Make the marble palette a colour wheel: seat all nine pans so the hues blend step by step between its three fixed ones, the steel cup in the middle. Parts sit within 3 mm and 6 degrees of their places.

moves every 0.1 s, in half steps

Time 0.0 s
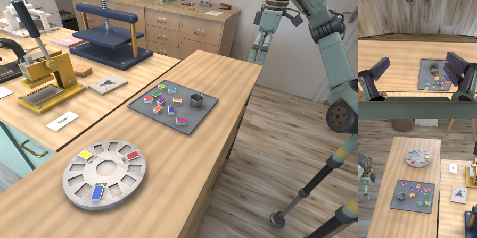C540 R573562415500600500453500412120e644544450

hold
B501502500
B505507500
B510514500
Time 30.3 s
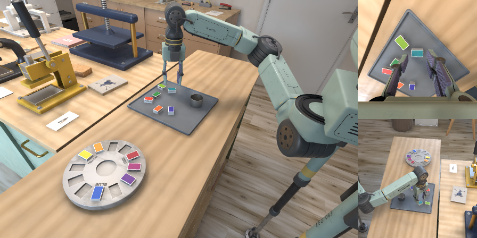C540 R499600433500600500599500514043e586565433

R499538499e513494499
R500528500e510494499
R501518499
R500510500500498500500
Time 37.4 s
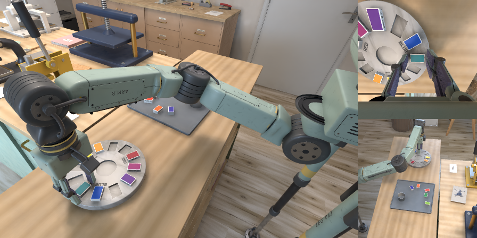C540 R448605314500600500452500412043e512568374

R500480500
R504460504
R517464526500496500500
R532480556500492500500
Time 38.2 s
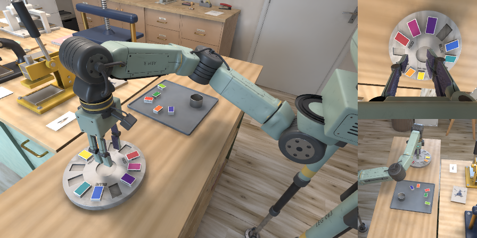C540 R462598337500600500464500407044e523563395

R559500598501482499500
R559500598500482497500
R557500598500484497500e577496573
R557502596500484500500e584488566
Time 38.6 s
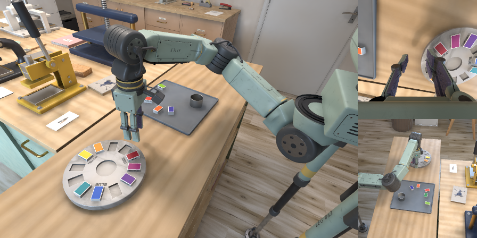C540 R475598358500600500476500403044e539563413

R558500597500482500500e585498562
R559500598500482497500
R558500597500482497500e586504548
R557500596501482499500e591492540
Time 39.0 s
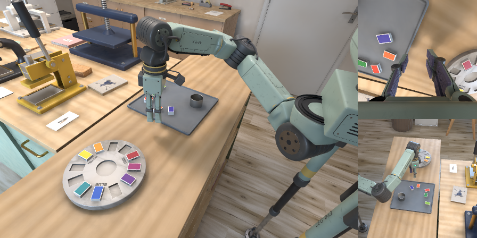C540 R488598380500600500490500400044e559563425

R554500590501484499500e583502534
R550502583500486497500e570514529
R537504567499488499500e553516521
R525502546500492500500e542498509
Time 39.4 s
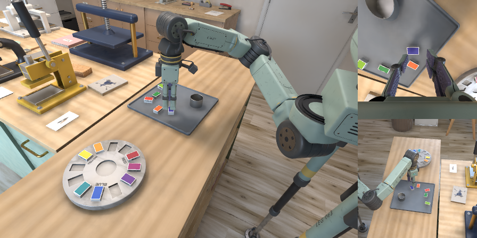C540 R498598396500600499500499400044e575565432

R514502523
hold
R500500500501500499500
hold
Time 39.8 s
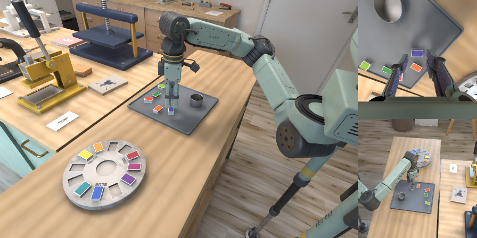C540 R499598397500600500501500400044e578564432

R500504500
R499520501
R497534500
R497536500
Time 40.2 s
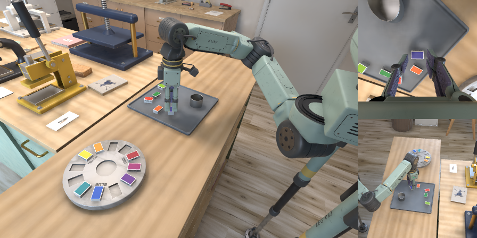C540 R499603398500600500501500400044e578566433

R500528500
R503518500
R500510500
hold
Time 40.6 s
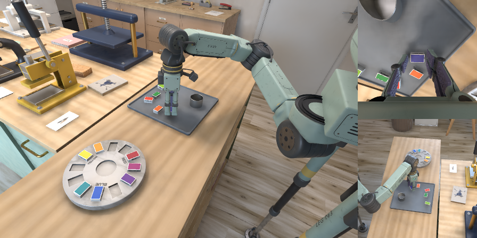C540 R499607398500600500501500400044e579569433

R500502500
R500500500500500500487
R500500500
hold
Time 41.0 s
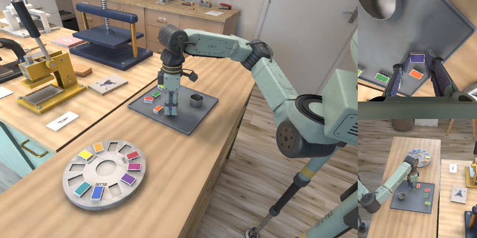C540 R499607398500600500501500400034e579569433

hold
hold
hold
R500478500
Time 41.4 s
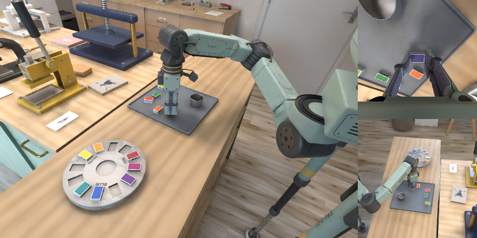C540 R499606398501600500501500400033e579569433

R499458496
R493452479500496500500
R485458456500490500500
R471470427500486500500
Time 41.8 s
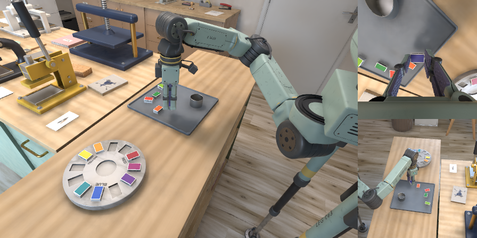C540 R497597391500600500506500400033e575564431

R465484409500484500500e434474469
R462496400500484500500e430476465
R462500398500482500500
R463500399500482500500
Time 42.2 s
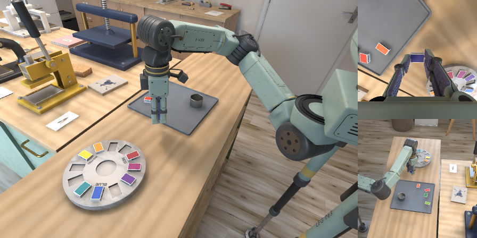C540 R488596369501600501519500402033e559559423

R463500402499482501500
R463500402499482501500
R463500399499482501500
R463500399499482501500
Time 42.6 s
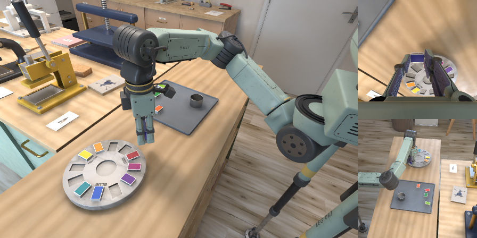C540 R480596347500600500532500405033e542557412

R462500400499482501500
R463500402500482500500e440488427
R465502403500482500500e443492424
R466504408500484503500
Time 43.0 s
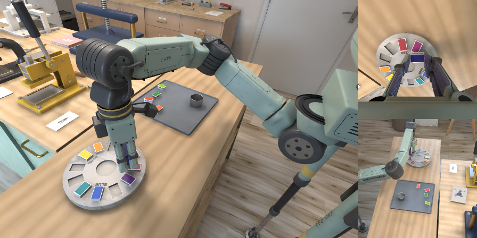C540 R472596326501600501545500411033e528556396

R469512419499486501500
R477520442499488501500
R486524463499490501500
R493514484
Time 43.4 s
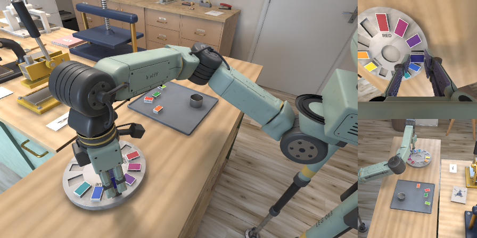C540 R467600314501600500552500415033e520558385

R497504497
hold
hold
R501510501
R501518501
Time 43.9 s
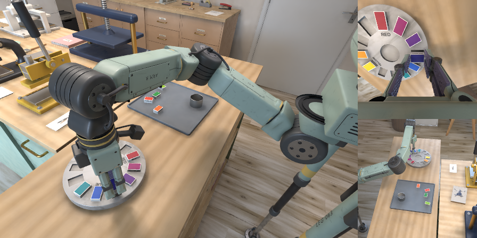C540 R467601314500600500552500415033e519559385

R500518500
R499514499
R500512500
R500510500
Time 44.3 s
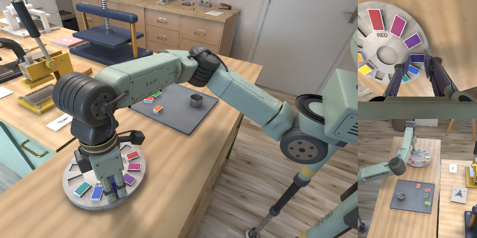C540 R467604314500600500552500415033e519560386

hold
hold
R500500500500500500510
hold
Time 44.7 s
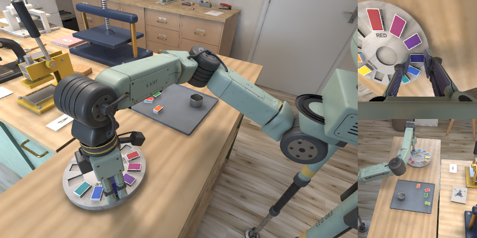C540 R467605314500600500552500415033e519561386

hold
hold
hold
hold
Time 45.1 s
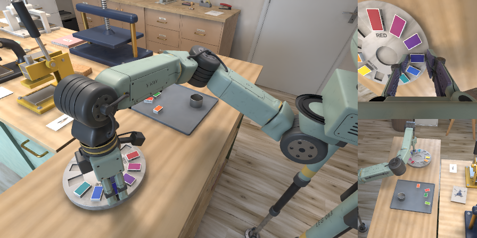C540 R467605314500600500552500415044e519561386

R500480500
R500460506500504500500
R502464528500516500500
R505482557500532500500
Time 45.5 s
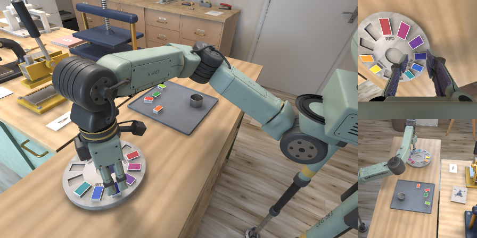C540 R467599318500600500544500410044e521558387

R507492582500546500500
R508496595500556500500
R508498601500564500500e556482563
R508500601500566500500
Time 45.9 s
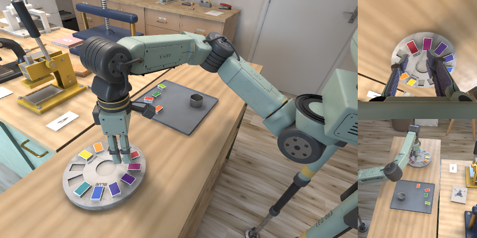C540 R469598339499600500502500400044e531555400

R510500602501566499500
R510500602501566499500e549504550
R508500601500566500500e542518549
R508500603500568500500
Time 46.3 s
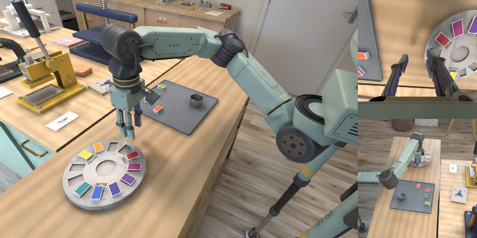C540 R472598361500600500453500412044e542555411

R508500603500568500500
R508500601501568499500
R508500603501568499500
R508500603500566500500
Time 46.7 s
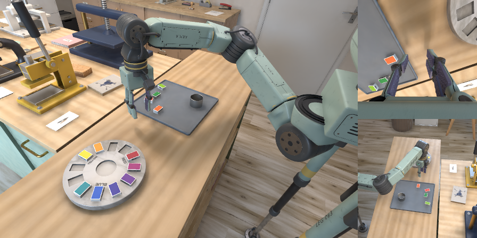C540 R474598384500600500415500447044e554554419

R508500598500566500500
R508500598501566499500
R508500595501564499500
R509502586500556500500
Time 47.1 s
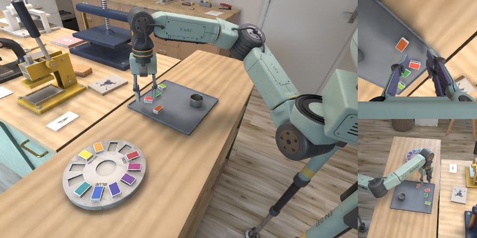C540 R476598405501600500400501493044e562553422

R506502569501544501500e517508512
R504502547501530501500e507518513
R502502523500516500500e500516508
hold
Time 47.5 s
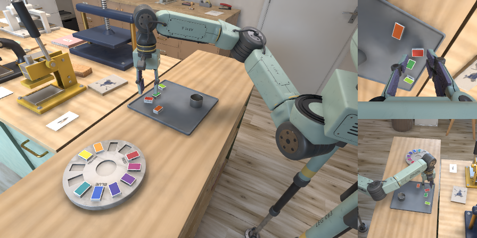C540 R477598414500600499401500513044e564556425

R499500499
hold
R500504500
R499520499
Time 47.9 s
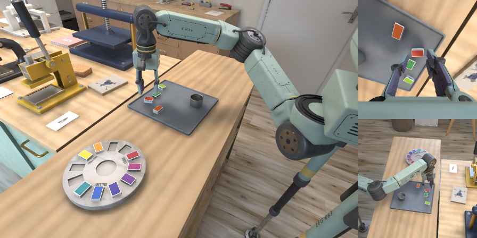C540 R477599414500600500401500513044e564556425

R499536499503498500500
R499536499
R500526500500500500500
R500518500
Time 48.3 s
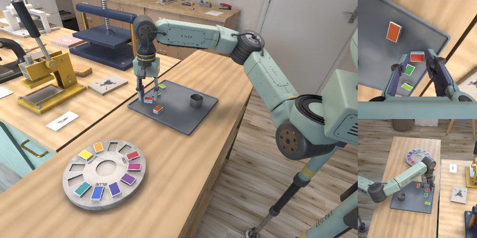C540 R476606413500600501401500512044e565559426

R500512500
hold
hold
R500500500500500500487
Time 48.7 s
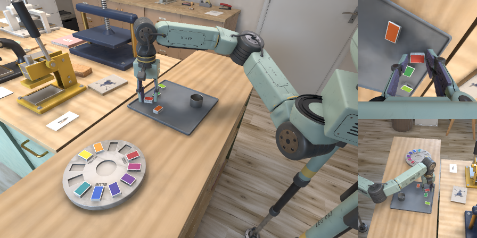C540 R476607413500600500401500512044e565560426

hold
hold
hold
hold
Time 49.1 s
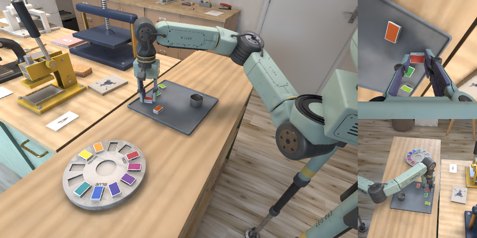C540 R476607413500600500401500512033e565560426

hold
R500478500
R500458497500502500500
R497452480500518500500
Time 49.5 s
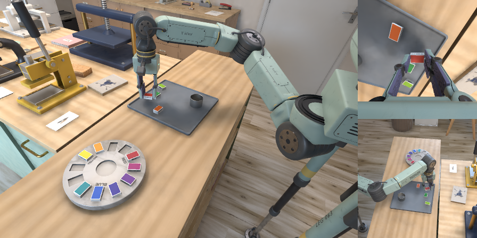C540 R476601413500600500401500515033e564558425

R495460460500536500500
R490472435500552500500
R489484416500564500500e471488481
R487494409500570500500e463504485
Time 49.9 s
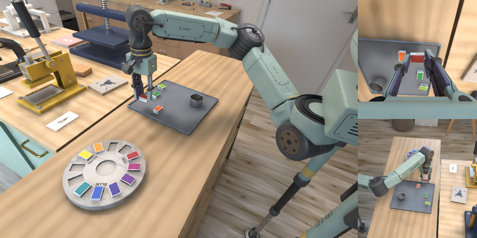C540 R474596398500600501415500553033e560553421

R486498408500576500500e459508484
R487500406500578500500e462496475
R487500406499576501500e459500475
R487500409499576501500e458500474
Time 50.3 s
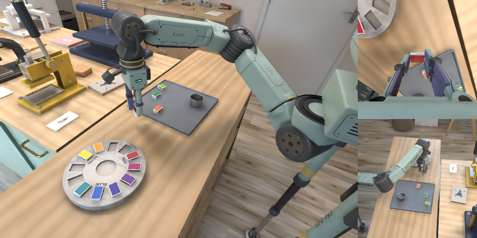C540 R471596377500600501459499591033e551553416

R486500411499576499500e454508472
R487502409499576499500e455500465
R487504409499576501500e455498463
R489506414499574501500e457504464
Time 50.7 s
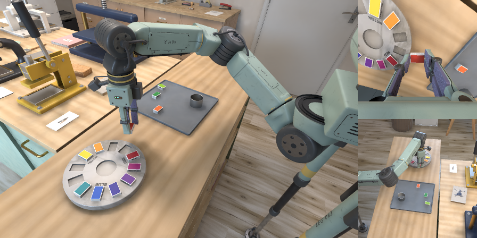C540 R468596360500600500507500600033e541553409

R488512422500566500500e460504464
R492520446500550500500e471510478
R495522469499536501500e479522493
R499516487499520501500e489520500
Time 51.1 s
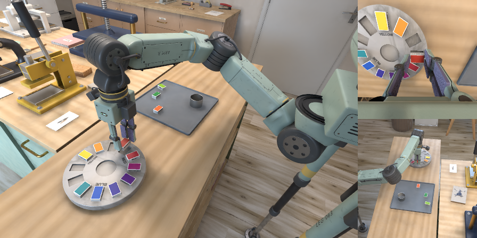C540 R466600347500600500545500589033e534556404

hold
hold
hold
R500508500
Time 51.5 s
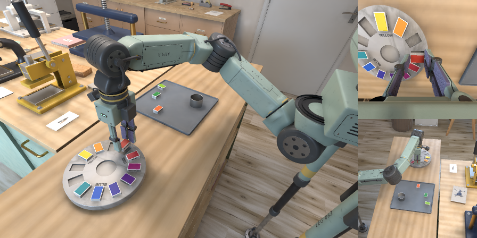C540 R466601347500600500548500588033e534557404

R501514499
R500516500
R500514500500502500500
R500512500
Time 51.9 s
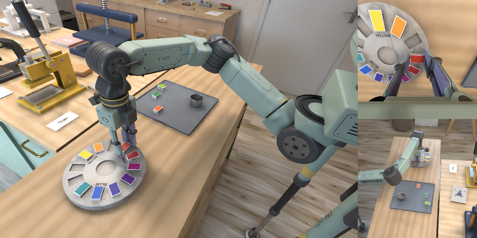C540 R466604347500600500548500588033e534558405

R500508500
R500504500
R500502500
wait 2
R500500500500500500510
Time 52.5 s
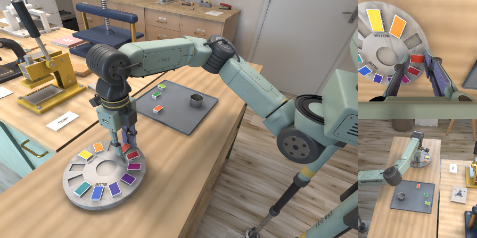C540 R466605347500600500548500588033e534558405

hold
hold
hold
hold
hold
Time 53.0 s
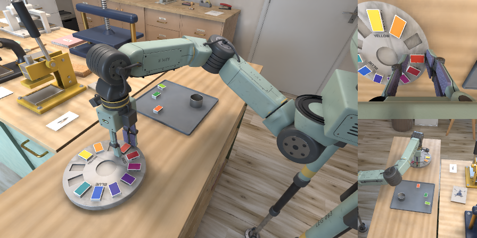C540 R466605347500600500548500588044e534558405

hold
hold
R500478500
R501460504
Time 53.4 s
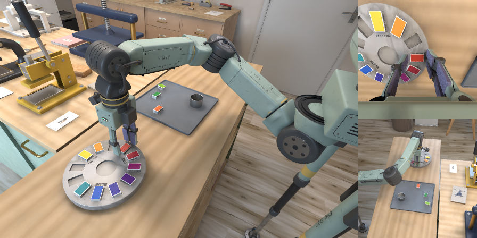C540 R466602347500600500548500588044e534558405

R511464526
R522482554
R529492578500502500500
R535496591500504500500
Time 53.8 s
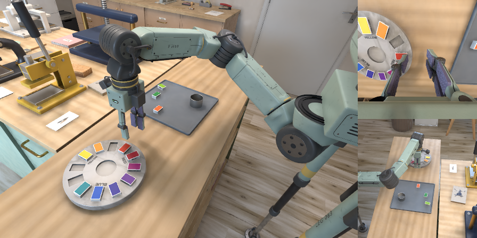C540 R472598360499600500549500587043e541556411

R537498592500504497500
R537500595500504497500
R538500597501504499500e562516546
R537500595500504500500e560516542
